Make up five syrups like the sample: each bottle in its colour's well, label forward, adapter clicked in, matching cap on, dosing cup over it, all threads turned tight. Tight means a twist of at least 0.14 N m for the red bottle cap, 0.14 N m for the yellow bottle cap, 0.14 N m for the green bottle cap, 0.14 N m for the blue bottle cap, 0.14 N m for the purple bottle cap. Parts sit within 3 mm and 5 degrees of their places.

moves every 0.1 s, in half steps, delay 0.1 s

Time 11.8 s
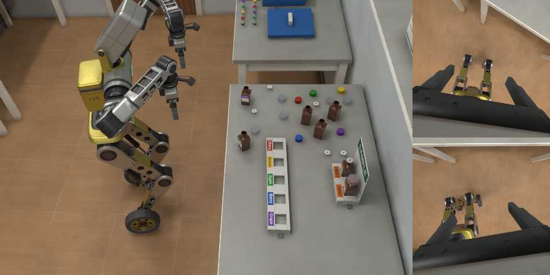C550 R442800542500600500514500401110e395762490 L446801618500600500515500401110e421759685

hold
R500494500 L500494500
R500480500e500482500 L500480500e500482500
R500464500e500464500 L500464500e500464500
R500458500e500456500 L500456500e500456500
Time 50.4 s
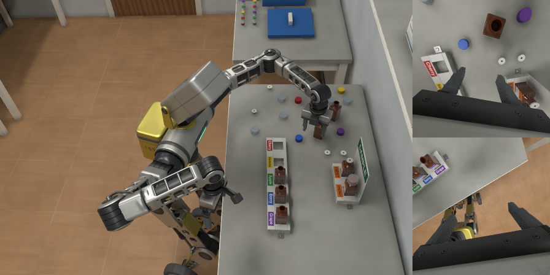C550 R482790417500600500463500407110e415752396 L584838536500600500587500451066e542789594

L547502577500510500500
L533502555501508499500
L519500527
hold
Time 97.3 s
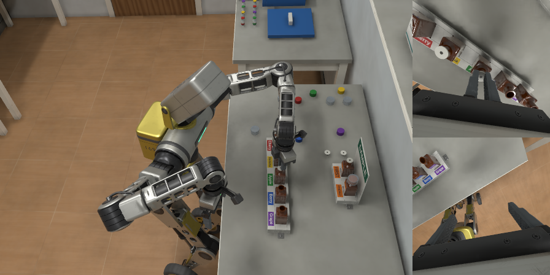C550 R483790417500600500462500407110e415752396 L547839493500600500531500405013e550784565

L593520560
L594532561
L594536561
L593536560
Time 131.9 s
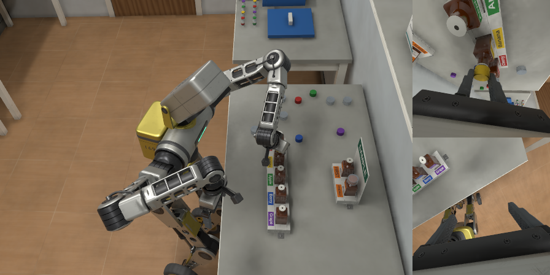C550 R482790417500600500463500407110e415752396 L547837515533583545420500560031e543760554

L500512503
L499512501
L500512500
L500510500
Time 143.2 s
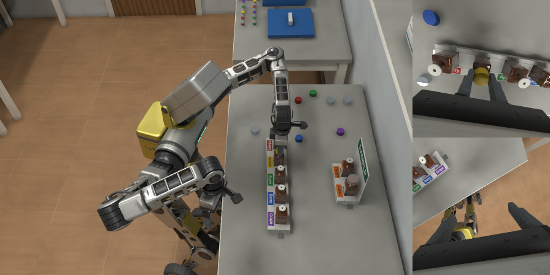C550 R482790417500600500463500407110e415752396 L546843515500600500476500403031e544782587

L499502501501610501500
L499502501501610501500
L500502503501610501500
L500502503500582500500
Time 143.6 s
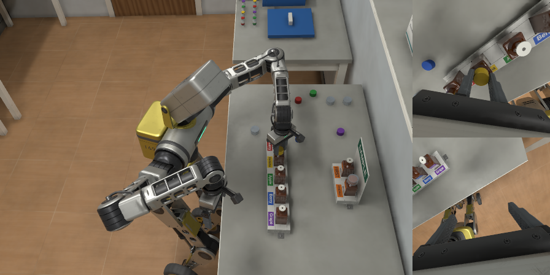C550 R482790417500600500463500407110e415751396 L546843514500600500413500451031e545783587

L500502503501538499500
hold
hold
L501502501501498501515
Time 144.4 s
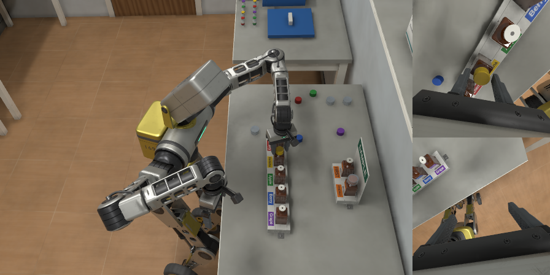C550 R482790417500600500463500407110e415752396 L546843515500600500403500476046e545784587

L501500501500450500500e499492499
L500500500500410500500
L500500500500394500500
L500500500500392500500e499492499
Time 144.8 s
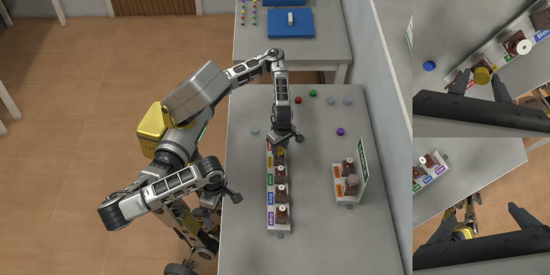C550 R482790417500600500463500407110e415752396 L546843515500600500430500429046e545783587

L500500500500390500500
L501500499500390500500
L500500500500390500500
L500500500501392499500e500492497
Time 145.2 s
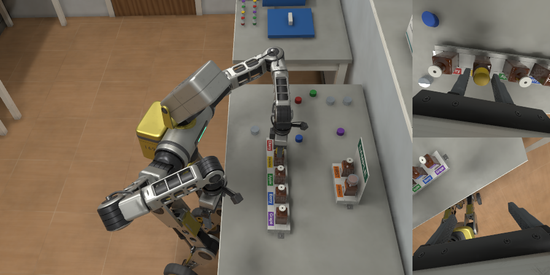C550 R482790417500600500463500407110e415752396 L546843515500600500503500400046e545782587

L500500500501392499500
L500500500500390500500
L500500500500390500500e499492501
L500500500500390500500
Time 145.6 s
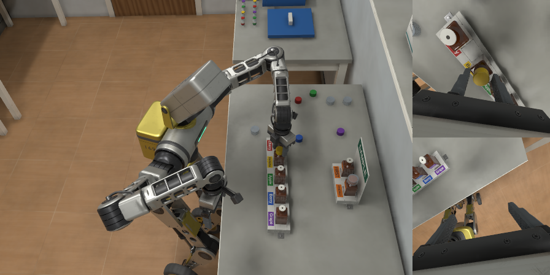C550 R482790417500600500463500407110e415752396 L546843515500600500567500426046e545781586

L500500500500390500500
L500500500500392500500e499492499
L500500500501392499500
L500500500501390499500
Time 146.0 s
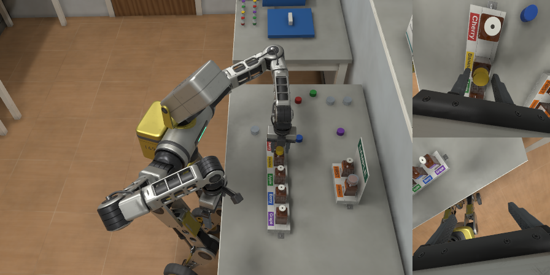C550 R482790417500600500463500407110e415752396 L546843515500600500600500507046e544779586

L500500500500390500500
L500500500499402499500e497490500
L500500500500440500500
L499500499500478500460
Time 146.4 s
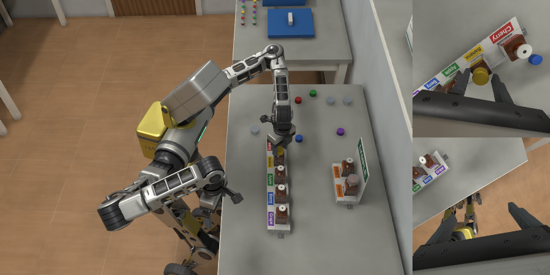C550 R482790417500600500463500407110e415752396 L546843515500600500574500567046e544778586

L500500500500498500460
L500500500500502500462
hold
L500500500500510500500
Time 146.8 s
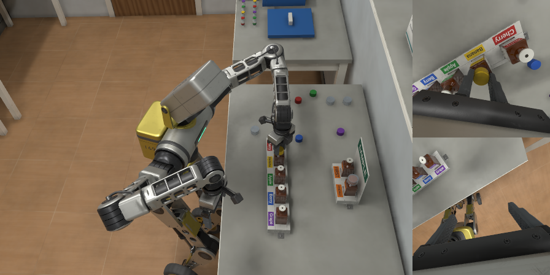C550 R482790417500600500463500407110e415752396 L546843515500600500573500568031e544778586

L500500500500548500500
L500500500500586500500
L499500501500602500500
L499500501500606500500e500502500
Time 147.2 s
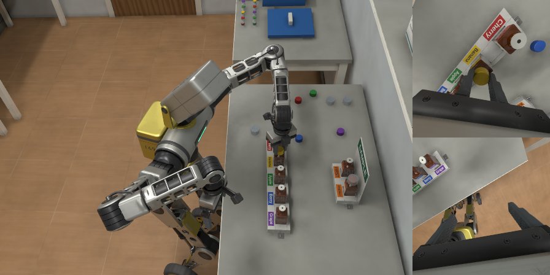C550 R482790417500600500463500407110e415752396 L546843515500600500598500522031e544779586

L500500500501606501500
L500500500501606501500
L499500501500606500500
L499500501500606500500e500504503
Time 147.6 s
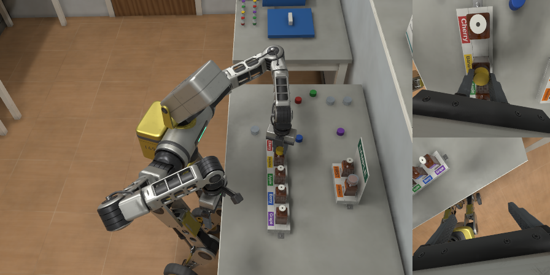C550 R482790417500600500463500407110e415752396 L546843515500600500585500447031e544781587

L499500501501606501500
L500500500501606501500
L501500501501606501500e501506499
L501500501501606501500
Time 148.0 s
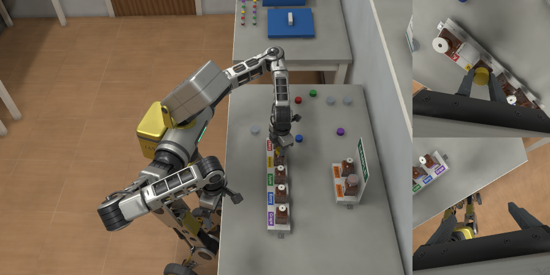C550 R482790417500600500463500407110e415752396 L546843515500600500522500402031e545782587

L499500501500606500500
L499500501500606500500e500500500
L500500500500608500500
L500500500501608501500
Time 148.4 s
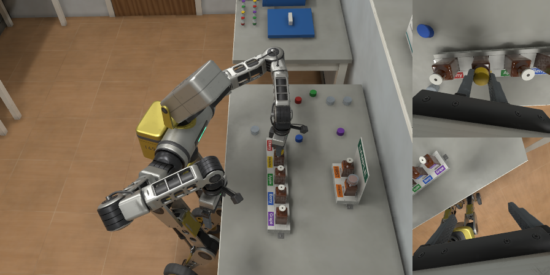C550 R482790417500600500463500407110e415752396 L546843515500600499447499415031e545783587

L500500503503606500500
L500500503501600499500e500500500
L500500503500574500500
L500500500500544500500
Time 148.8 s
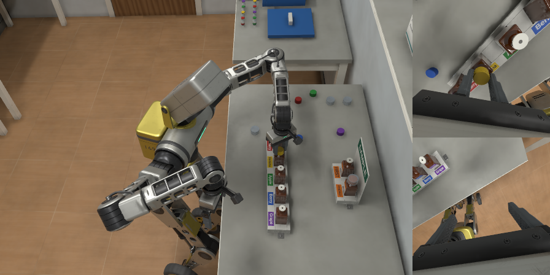C550 R482790417500600500463500407110e415752396 L546843515500600500406500467032e545784587

L501500499500520500500
hold
hold
L500500500500502500515
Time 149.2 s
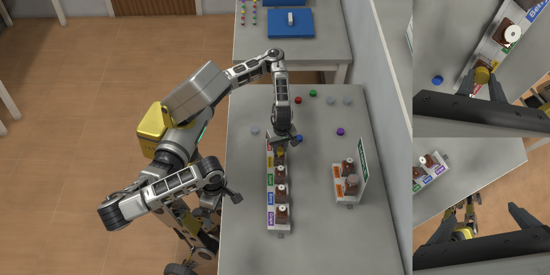C550 R482790417500600500463500407110e415752396 L546843515500600500403500475031e545784587

hold
hold
hold
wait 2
L501474501
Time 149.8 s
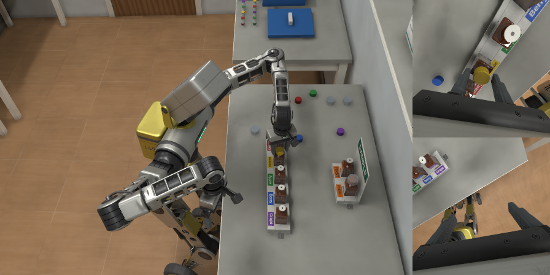C550 R482790417500600500463500407110e415752396 L546843515500600500403500476046e545784587

L504450510500496500500
L520450542500484500500
L539468577500472500506
L552490598500462500500
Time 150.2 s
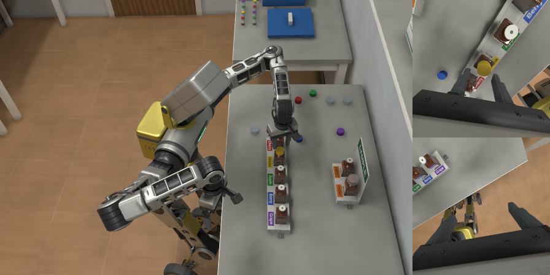C550 R482790417500600500463500407110e415752396 L549835521500600500405500468046e540782595

L553510603500456500500e448516578
L552522604500450500500e448518567
L552524604501446499500
L552526604503442500500
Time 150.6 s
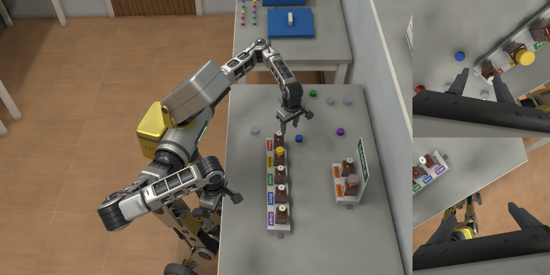C550 R482790417500600500463500407110e415752396 L561837543500600499422500438052e529786610

L552526601501440501500
L552526601500438500500
L552526604501436499500
L552526604501436499500
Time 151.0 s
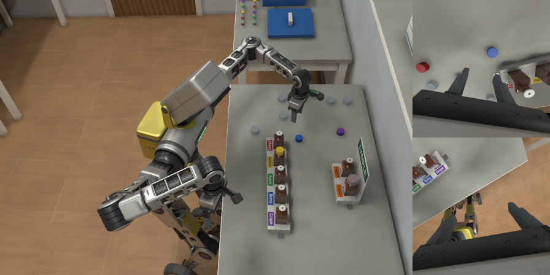C550 R482790417500600500463500407110e415752396 L572843565499600500457500410052e521790618

L553526603501438499500
L553526603501440499500
L553526603501442499500
L552526601500446500500
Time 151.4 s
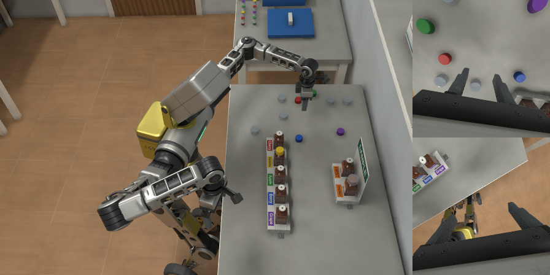C550 R482790417500600500463500407110e415752396 L583848588500600500502500400052e519792619

L552526601500450500500e517498486
L553526600501456499500e525498480
L550524594501462499500e535498470
L542518575501474499500
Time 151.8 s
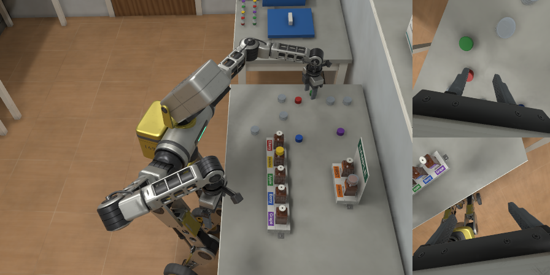C550 R482790417500600500463500407110e415752396 L594854610499600500537500407052e524792615

L530510552501484499500
L516506527501492499500
hold
hold
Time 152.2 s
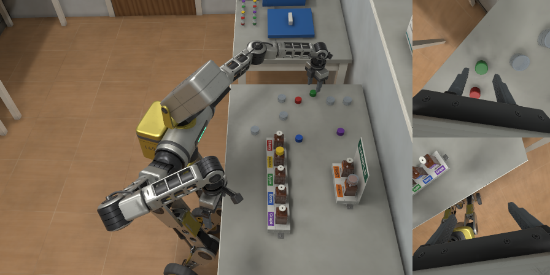C550 R482790417500600500463500407110e415752396 L599856620500600500548500412052e528793612

L501500499
hold
hold
hold
L500520497
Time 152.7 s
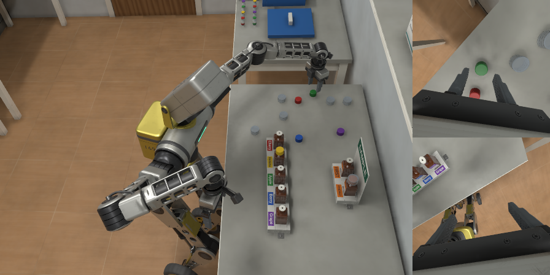C550 R482790417500600500463500407110e415752396 L599856620500600500547500412052e528793612

L499540499
L500546500
L500540500
L500524500
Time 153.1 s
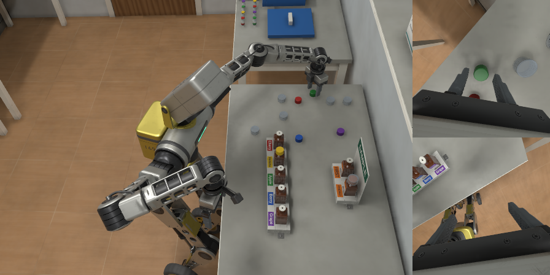C550 R482790417500600500463500407110e415752396 L599864619500600500547501412052e529795611

hold
L500500500
L500500500500500500460
L500500500500500500460
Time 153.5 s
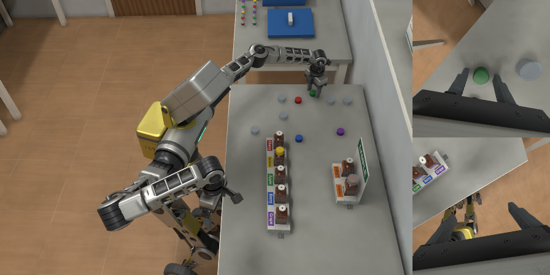C550 R482790417500600500463500407110e415752396 L599866619500600500547500412052e529796611

L500500500500500500460
L500500500500500500490
L500500500500500500490
L500500500500500500490
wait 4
L494476489500494500500
L488454472500486500500
